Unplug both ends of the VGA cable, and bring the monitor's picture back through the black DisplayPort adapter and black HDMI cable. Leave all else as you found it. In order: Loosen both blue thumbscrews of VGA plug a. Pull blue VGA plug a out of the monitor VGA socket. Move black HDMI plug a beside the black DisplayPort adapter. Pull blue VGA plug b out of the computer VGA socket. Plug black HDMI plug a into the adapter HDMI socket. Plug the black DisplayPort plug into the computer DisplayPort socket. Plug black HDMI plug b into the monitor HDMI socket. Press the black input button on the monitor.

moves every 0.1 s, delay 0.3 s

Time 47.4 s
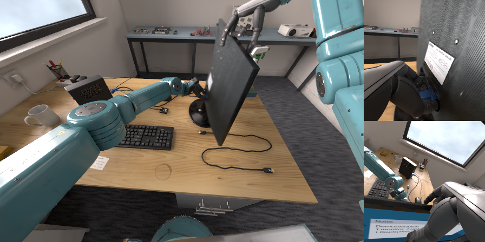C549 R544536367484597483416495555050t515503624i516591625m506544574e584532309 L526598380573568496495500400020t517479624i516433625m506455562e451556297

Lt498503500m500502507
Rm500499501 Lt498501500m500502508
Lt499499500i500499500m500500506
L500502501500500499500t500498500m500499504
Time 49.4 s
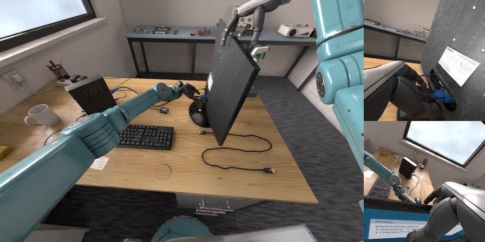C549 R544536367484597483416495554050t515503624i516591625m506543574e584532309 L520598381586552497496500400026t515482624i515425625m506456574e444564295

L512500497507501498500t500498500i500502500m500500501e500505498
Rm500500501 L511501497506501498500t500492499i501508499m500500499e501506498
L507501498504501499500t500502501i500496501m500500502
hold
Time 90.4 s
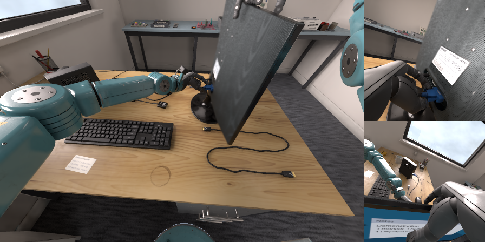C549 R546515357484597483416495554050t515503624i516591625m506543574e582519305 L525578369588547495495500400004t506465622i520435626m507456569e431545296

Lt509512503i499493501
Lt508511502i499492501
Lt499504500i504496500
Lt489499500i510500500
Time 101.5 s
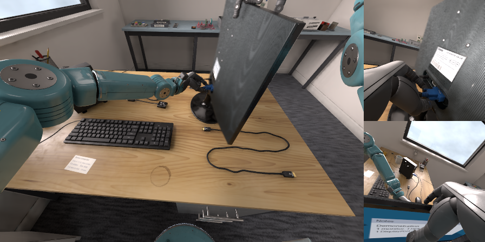C549 R546515356484597483416495554050t515503624i516591625m506543574e582519305 L525578369588547501494512401008t511470623i515438625m506455570e435535297

L501498500495500499500m500500497e492514499
L501497500491500500500
L500495501489499500500
L499492503490500499500t508473489i506529486m500500497
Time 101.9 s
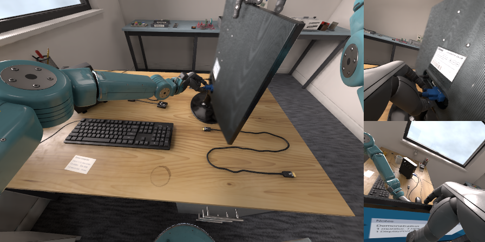C549 R546515356484597483416495554050t515503624i516591625m506543574e582519305 L525578369588547500495510401008t510469623i515438625m506455568e433537297

L499492502494500498500
L499492502498500498500
Lt509472488i506529485
hold
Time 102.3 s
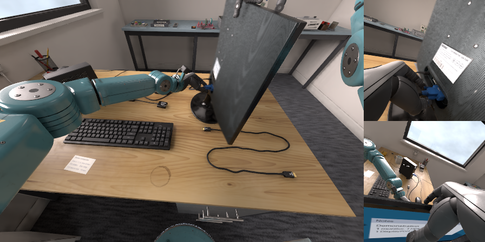C549 R546515356484597483416495554050t515503624i516591625m506543574e582519304 L526578368587548493495495400003t509466622i516442624m506454567e432545296

hold
L499492502500499498500
L499491502496499499500
L499491503491500499500
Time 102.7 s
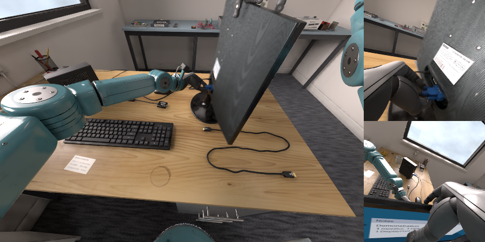C549 R546515356484597483416495554050t515503624i516591625m506543574e582519304 L526578368587548492495494400003t509466622i516442624m506453566e432545296

L499490504489500499500
L499489503489500499500
hold
L499490502498499499500
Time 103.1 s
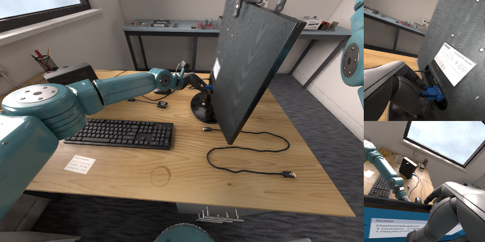C549 R546515356484597483416495554050t515503624i516591625m506543574e582519304 L526578368587547488495485401003t507466622i516442624m506453566e434546296

Lt513472489i506530486m500501498
Rm501500502
hold
Lt512477490i506531484
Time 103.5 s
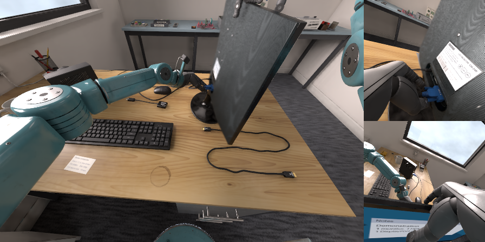C549 R546515356484597483416495554050t515503624i516591625m506543574e582519304 L526578368587547485495477403001t505464622i516442624m506453566e436546296

Rm500500502 L501490502497500499500
L501489503492500499500
L501488503489500499500t513477490i506532483
L501488504488500499500
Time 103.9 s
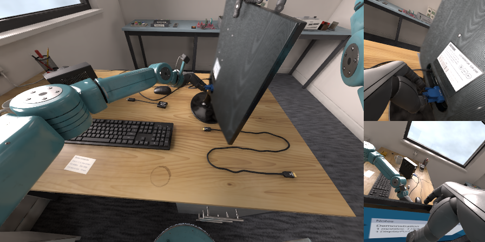C549 R545515356484597483416495554049t515503624i516591625m506543574e582519304 L525578369587547485496477403000t505458620i516443625m506454565e436545297

L501488503492500499500
hold
hold
hold
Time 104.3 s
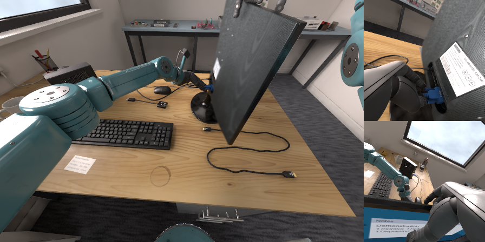C549 R546515356484597483416495554049t515503624i516591625m506543574e582519304 L525578369587545478496462408000t503459620i516444625m506454564e442545297

L499491501507501498500t516475490m500501499
Rm500501503 L499493500514501498500t515481493i505526487m500501500
L499495500518501498500t512499500i501506496m500500502e481497499
L500496499518500498500t511518504i499487500m500501505e483496499
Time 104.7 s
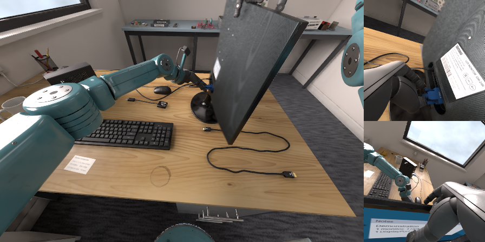C549 R546515356483597483416495554049t515503624i516591625m506543574e582519304 L526577369587545478496462408000t502459620i516444625m506454564e440545297

Rm500501502 L500497499518500499500t511522504i499482500m500502509
L500501498518501499500t514524504i500482500m500501509
L504506495517502499500t514522503i500490500m500501504e496488500
L506508493514502499500t517520502i500498500m500500502
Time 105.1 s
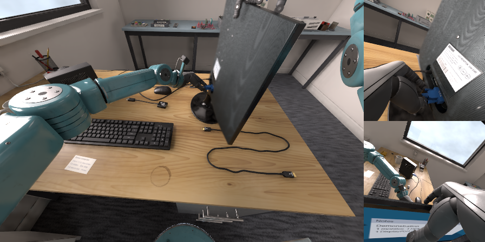C549 R546515356484597483416495554049t515503624i516591625m506543574e582519304 L525577370588547491496487401003t502464621i515436625m506455567e433545296

Rm501501503 L500509499509500501500t508506500
Lt500496500
L499507502t496493500i500501500
Rm500500502
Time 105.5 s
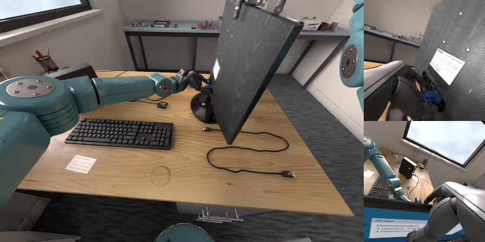C549 R546515357484597483416495555050t515503624i516591625m506544574e582520305 L526577369589546500494511401033t518488624i515424625m506456574e433538297

hold
L500507502493500501500
Rm500499502 L500507504486499502500
L498508505482499502500
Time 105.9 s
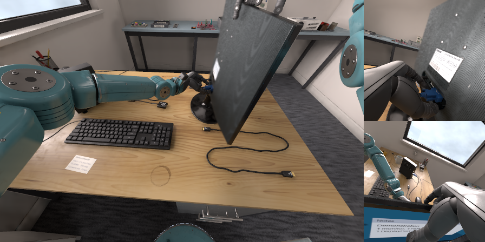C549 R546515357484597483416495554050t515503624i516591625m507544574e582520305 L526577369589546501495513401026t516482624i515425625m506456575e433537297

L499507504481500502500
L499507504481500502500m499500500
L499508504481500502500
L499507503482500502500
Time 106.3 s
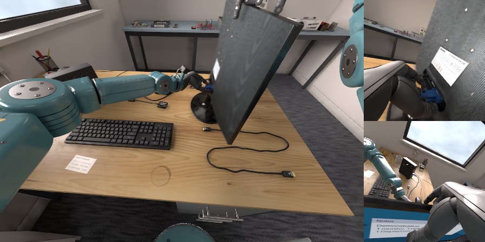C549 R546515357484597483416495554050t515503624i516591625m506544574e582520305 L526577369588547493495494400026t515482624i515425625m506457574e433545297

L499507503483500502500
L499506503489500501500
Lm500500501
hold
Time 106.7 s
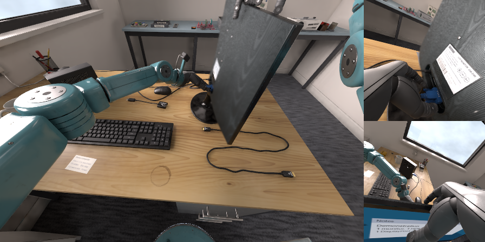C549 R546515357484597483416495554050t515503624i516591625m506543574e582520305 L526577369587545481495469405026t515482624i515425625m506457574e441545297

Rm500499501
Lt500498500i500501500
Lt500495500i500504500
hold
Lt500496500i500504500
Lt500496500i500504500
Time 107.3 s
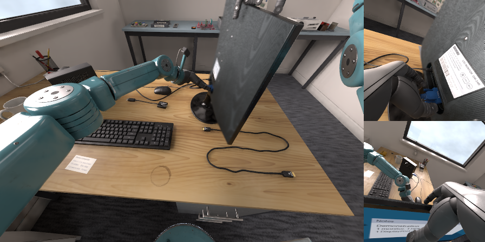C549 R546515357484597483416495555050t515503624i516591625m506543574e582520305 L526577370587544478496463407024t515481624i515425625m506457574e442545297

Lt500496500i500504500
Lt500499500i500504500
Lt499501500i499504500
Rm499500501 Li499504500
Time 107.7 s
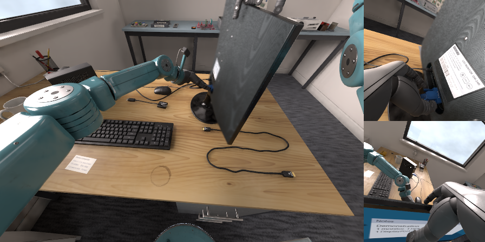C549 R546515357484597483416495555049t515503624i516591625m506543574e582520305 L526577370587544478496463407017t516476624i516430625m506457574e442545297

Li500505500
Li500505500m500499500
Li500505500
Li500505500
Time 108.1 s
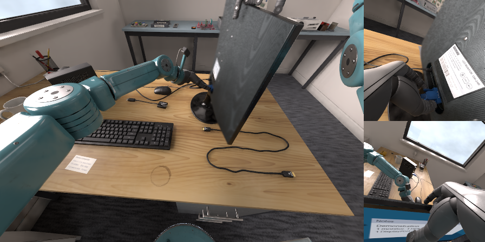C549 R546515357484597483416496555050t515503624i516591625m506543574e582519305 L526577370587544478496463407016t515477625i515434625m506457574e442545297

Lt501484496i502515495m500500499
Rm501499502 Lt503467489i506530486m500500497
Lt505454478i509541474
L498505501499500500500m500500497
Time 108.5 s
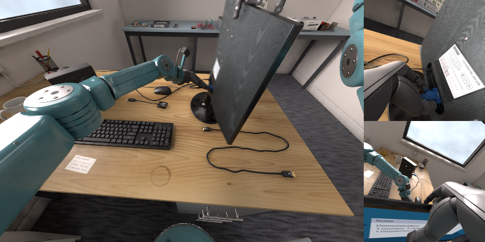C549 R546515357484597483417496555050t515503624i516591625m505544574e582519305 L526577370587544478496463407014t515476625i515438626m506457573e442545297

L498505502m500500497
Lt503458479i509541475
Li509541474m500500497
hold
